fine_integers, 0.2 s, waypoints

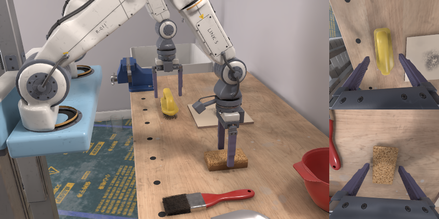R 713 -146 34, -1 0 -100, 0 100 0, 80. L 602 236 78, 0 0 -100, 100 -1 0, 80. Camera 470 -896 519, 9 91 -41, 99 -12 -4
71267,-14559,3422,0,-31345,-9,8000,60238,23617,7822,-22251,-22126,-18,8000

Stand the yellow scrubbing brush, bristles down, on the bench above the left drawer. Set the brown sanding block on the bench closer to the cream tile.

71290,-14553,1971,0,-31416,1,8000,60217,23608,6372,-22207,-22232,-102,8000
